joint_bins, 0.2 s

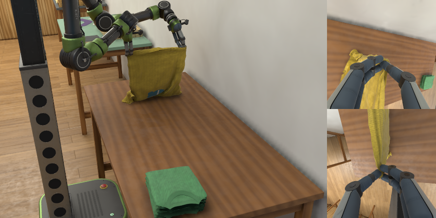R joints -34 -10 122 43 -74 126, 352 81 308, 8 28 -96, 0 -96 -28, 0, tips 0 -9 146, 12 5 147, -12 5 146. L joints 1 23 79 61 -85 90, 661 82 309, 25 -36 -90, -1 -93 37, 0, tips 0 6 146, 12 -5 148, -12 -4 148. Torso joints 844. Base. Camera -47 -1770 876, 27 86 -43, 95 -31 -3

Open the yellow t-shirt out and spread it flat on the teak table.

133 121 133 129 124 125 0 128 128 128 128 128 128 128 128 128 120 127 131 120 131 136 1 128 128 128 128 128 128 128 128 128 128 128 128 128
